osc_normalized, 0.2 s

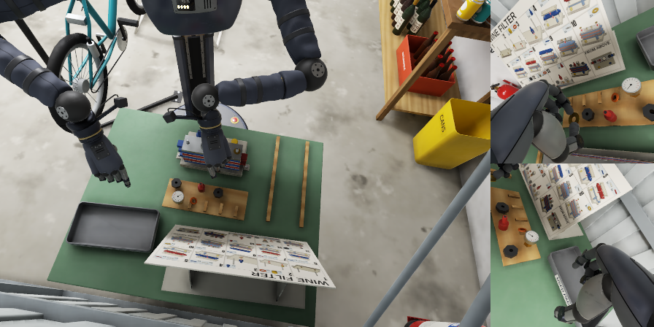R 491 -279 953, 0 0 -100, 94 35 0, 47, tips 15 5 125, 14 89 126, 6 44 74, -10 41 65, -22 39 59. L 509 -25 931, 1 0 -100, -100 -7 -1, 6, tips 18 -31 106, 18 -61 108, 6 -44 65, -10 -42 57, -22 -41 52. Camera 892 -66 1751, -41 16 -90, 21 97 8

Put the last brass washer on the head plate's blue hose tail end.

[0.000, 0.000, 0.000, 0.000, 0.000, 0.000, 0.03, 0.000, 0.000, 0.000, 0.000, 0.000, 0.000, 0.000, 0.000, 0.000, 0.000, 0.000, 0.000, 0.000, 0.000, 0.000, -0.180, -0.095, 0.019, -0.002, 0.000, -0.214, 0.95, 0.000, 0.000, 0.000, 0.000, 0.000, 0.000, 0.000, 0.000, 0.000, 0.000, 0.000, 0.000, 0.000, 0.000, 0.000]
